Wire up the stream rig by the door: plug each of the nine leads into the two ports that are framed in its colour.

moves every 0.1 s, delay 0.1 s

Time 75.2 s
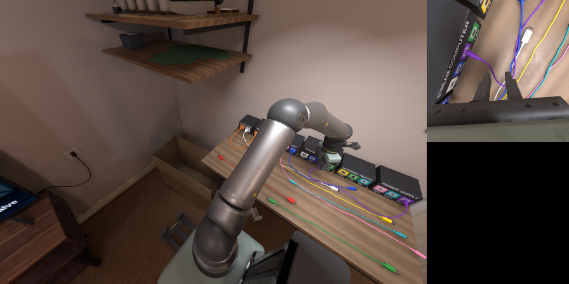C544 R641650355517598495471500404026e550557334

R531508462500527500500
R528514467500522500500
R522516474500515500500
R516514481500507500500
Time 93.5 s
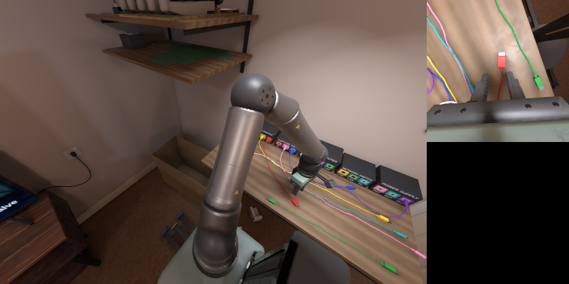C544 R595656324508598485412500453032e522538330

R501508487
R500504495
hold
hold
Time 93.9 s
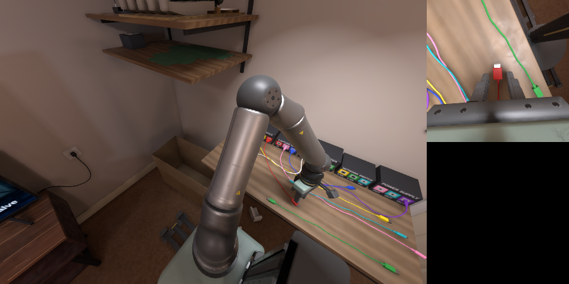C544 R595658322508599485411500453032e524539330

R500512502499502499500
R500524504500504499500
R500527503
R499522501500501500500
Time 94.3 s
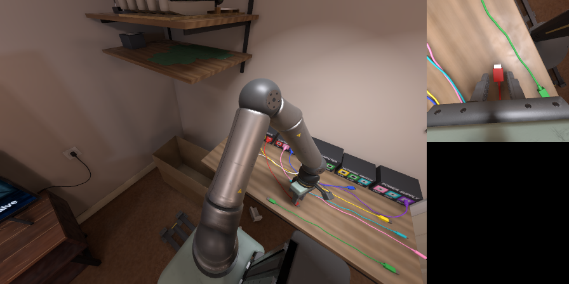C544 R595667323508598484410500457032e528543334

R499513501
R500504501500500500468
hold
hold
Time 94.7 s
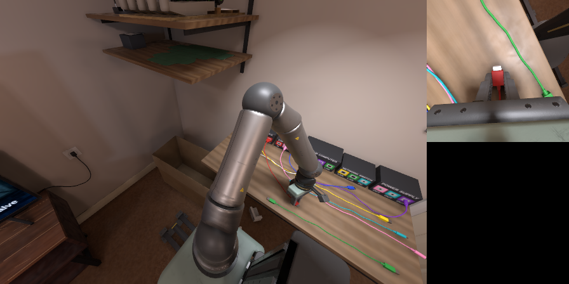C544 R595669323508598484410500457020e529545335

hold
R500499501
R500490505500499500500
R500480510500497500500
R500472519500489500500
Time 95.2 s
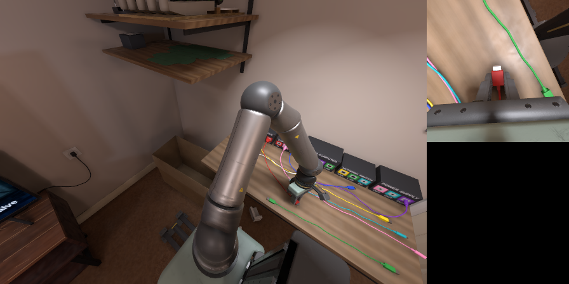C544 R595663326509598484412500453020e526543334

R500469527500481500500
R500478535500476500500
R500490541500472500500
R500497543499469500500
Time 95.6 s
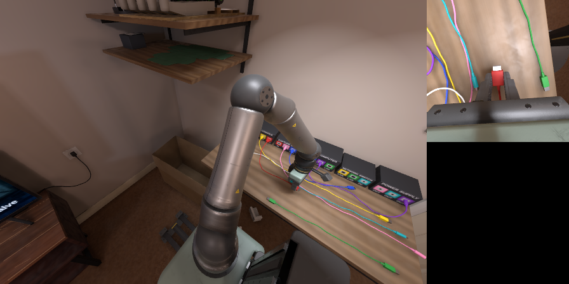C544 R595655340513598488432500427020e520539332

R500499542500468500500
R500500542500467500500
R500500541500467500500
R499501540500467500500
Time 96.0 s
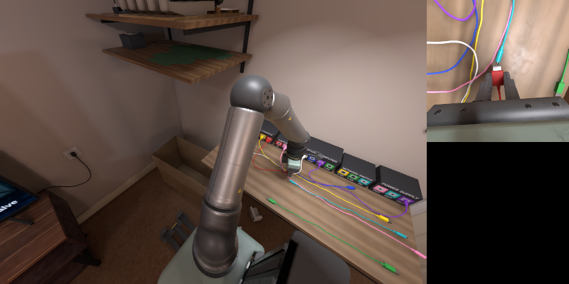C544 R595655359518598495477499403020e521540332

R500501539501467500500
R500500540501466500500
R500500541500467500500
R500500542500468500500
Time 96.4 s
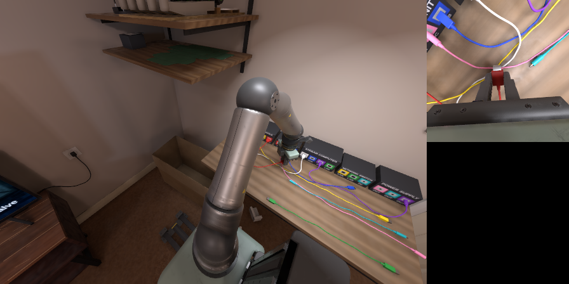C544 R594655377518598504528499404020e526542333

R500500542500468500500
R500501543501470500500
R501502544501473500500
R505507541500478500500
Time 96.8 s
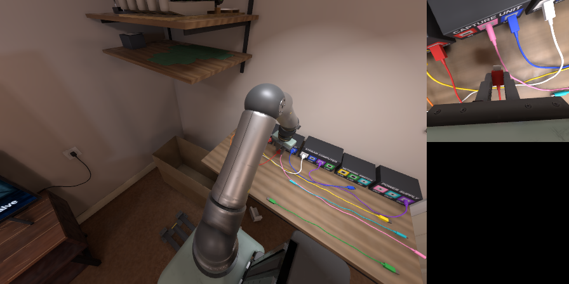C544 R595656398513598512571499429020e532548337

R508513536500484500500
R509514526501492500500
R508511515501498500500
R505506506
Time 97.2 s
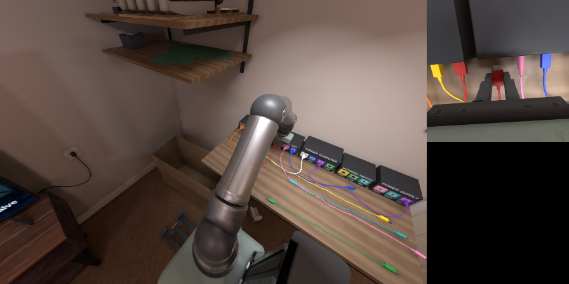C544 R598661408512598514578500438020e538557343

hold
hold
hold
R501500502
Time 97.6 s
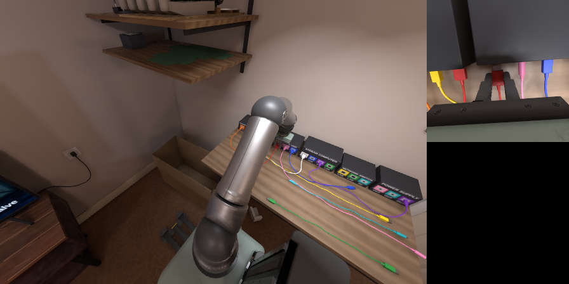C544 R599662408512598514578500437020e539558343

R502500503
R504500505
R505500506
R506500507
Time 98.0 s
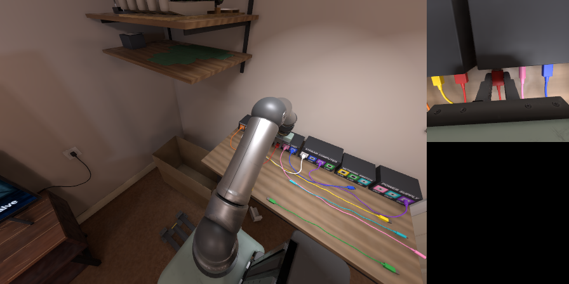C544 R600661410511598514578500437020e540559344

R506500508
R508501509
R508501510
R504501504
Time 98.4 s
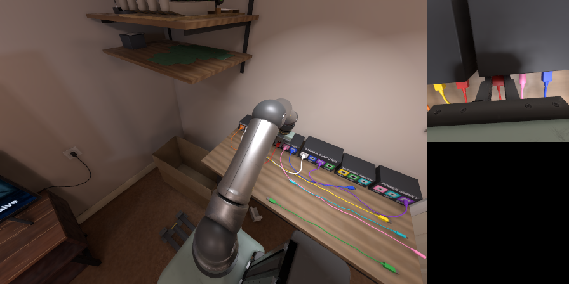C544 R601661412510599512578500438020e541562346

R501501501
R500501500e501495495
hold
hold
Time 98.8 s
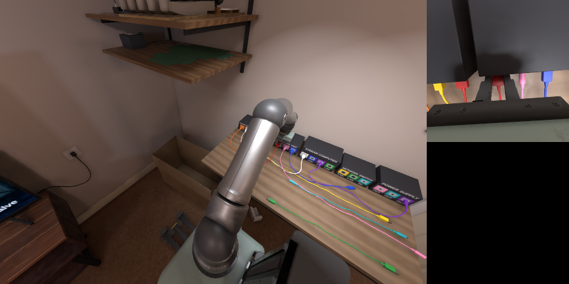C544 R601661412512598514578500438020e541560344

R500500500500500500510
R500500500500500500509
hold
hold
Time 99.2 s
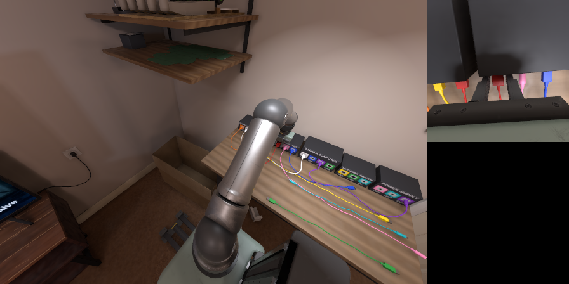C544 R601661412512598514578500438029e541560344

R499499499
R496489494
R494478488500502500497
R498471479500511500500
R506472471499521501500
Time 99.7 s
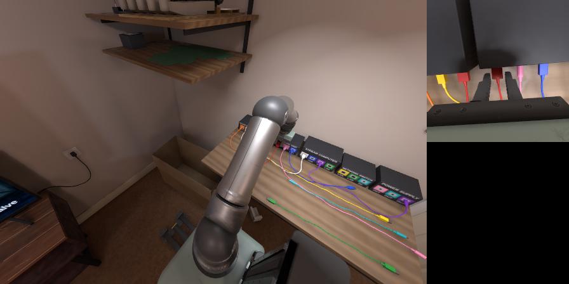C544 R599655408512598514576500435026e537553340

R516481470500529501500
R523493473500534500500
R526500476499536500500
R525501477499536500500
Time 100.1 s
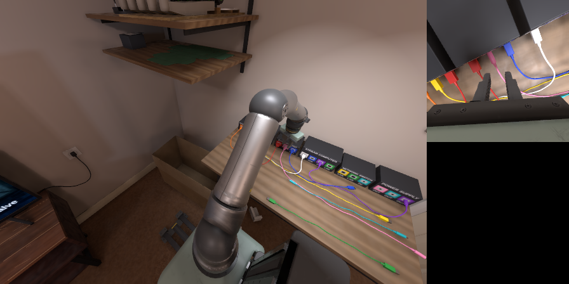C544 R609648394517598506532500405026e535551339

R526500476500534500500
R526500476500529500500
R523500480500518500500
R517500485500508500500
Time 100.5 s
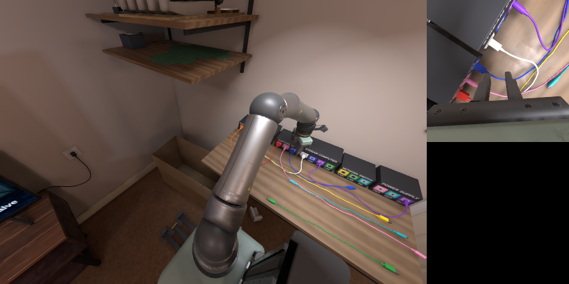C544 R620648384517598498490500400026e538555341

R509499492
hold
hold
B499500500
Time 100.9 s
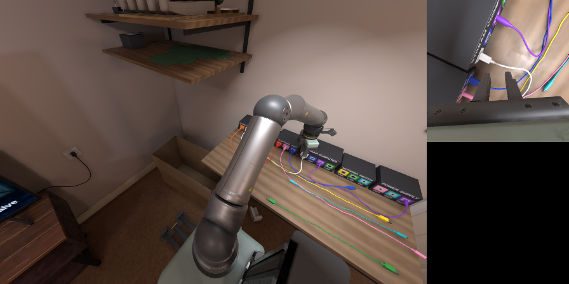C544 R622648382517598498488500401026e540556341

B493500500
B482500500
B469500500
B458501500
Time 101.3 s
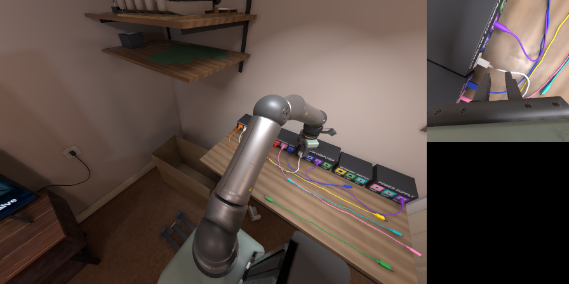C544 R622648382518598498488500401026e538556342

B449501500
R500500499 B443500500
B439501500
B438501500
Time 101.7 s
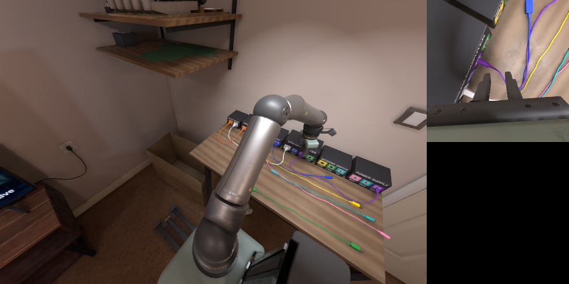C544 R622648382518598498488500401026e537556343

B439501500
B444501500
B451500500
B460501500
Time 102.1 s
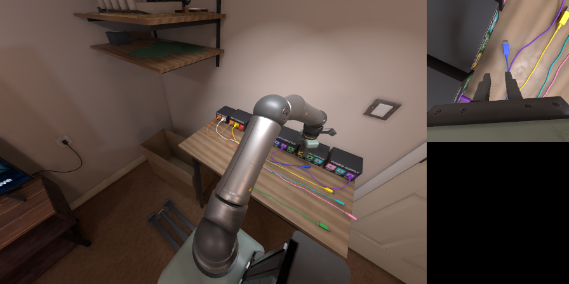C544 R622648382517598498488500401026e537555342

B471501500
B483500500
hold
hold
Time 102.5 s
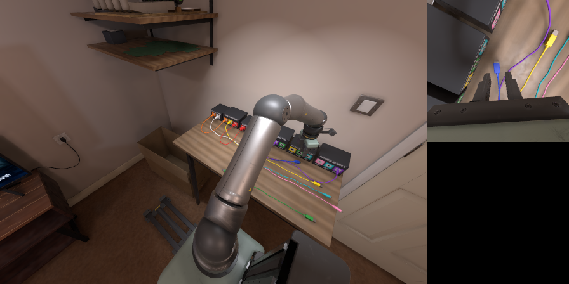C544 R622648382517598498488500401026e539556341

hold
hold
hold
hold
R500509500
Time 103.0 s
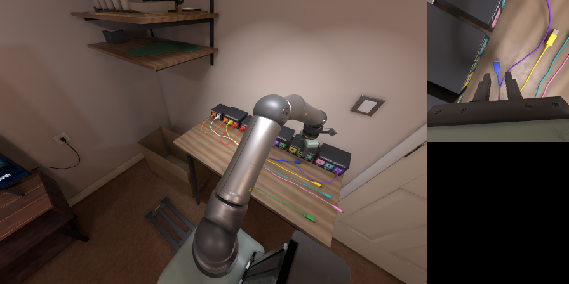C544 R622648382517598498488500401026e539556341

R501518501
R501525502500499500500
R501528501
R501529501500499500500
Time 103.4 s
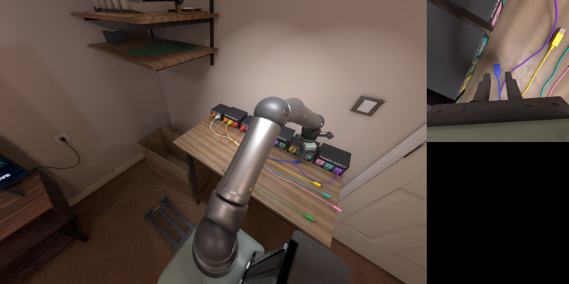C544 R622657382517598498489500401026e542560343

R501529501
R501523501
R500516500
R500508500
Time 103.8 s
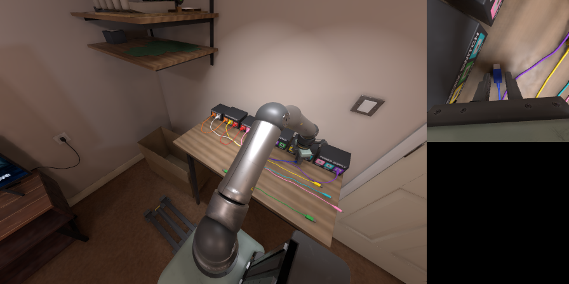C544 R623668383517598498490500401026e544565346

R500502500500500500474
hold
hold
hold
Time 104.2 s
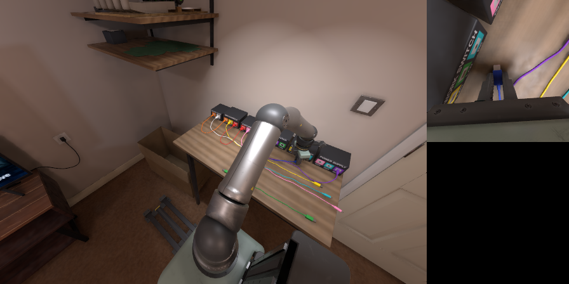C544 R622669383517598498490500401015e544565346

R499499499
R494492495
R487483491500499500500
R474479487500495500500
R462479485500490500500
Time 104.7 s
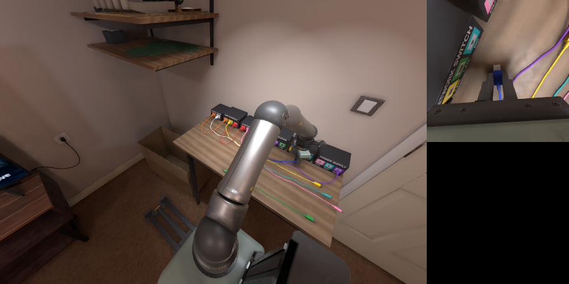C544 R618664380518598498491500400015e539557342

R456482484500485500500
R454487488500482500500
R457488503500480500500
R461488519499478500500
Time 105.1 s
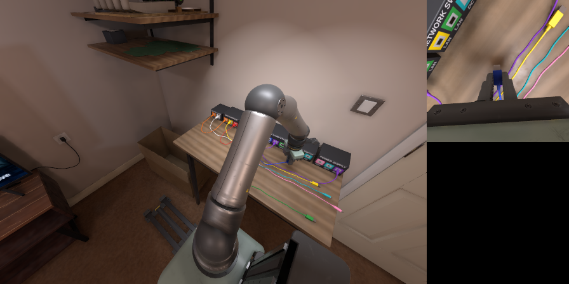C544 R599657374518598503516501401015e527542333

R468489531499477501500
R473489539500477501500
R477491542500477500500
R479495543500478500500
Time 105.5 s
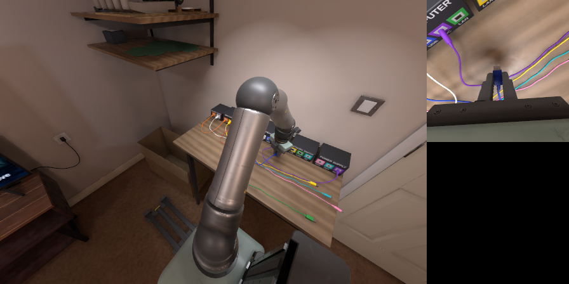C544 R585652389515598509549500413015e523541333

R488502546501479500500
R498509546501481500500
R506517542500485500500
R511520536500490500500
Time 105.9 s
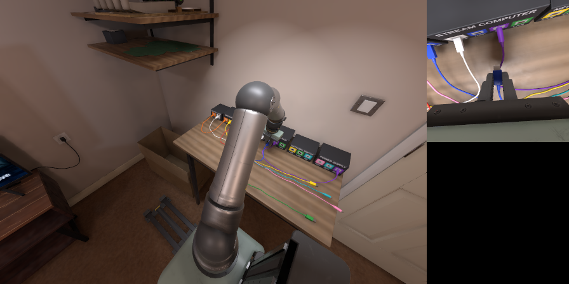C544 R582655411512598513575500434015e528550342

R512518526501495500500
R509513515
R505507506
hold
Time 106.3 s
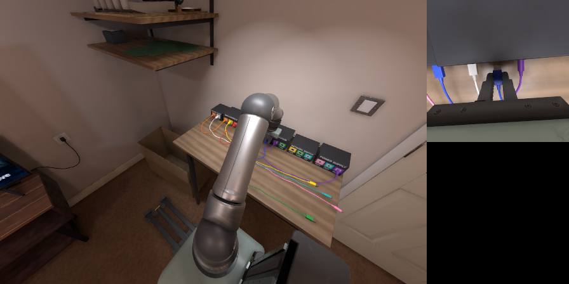C544 R585661418511598514578500437015e532558347

hold
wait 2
R500500501
R501500502502499498500
R502500503503499497500
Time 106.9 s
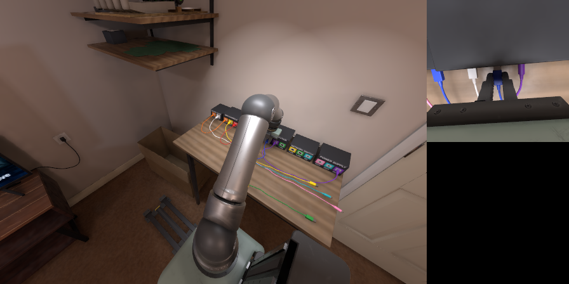C544 R586661419512598515578500437015e532558347

R503500504502500498500
R504501504
R504501504
R504500504
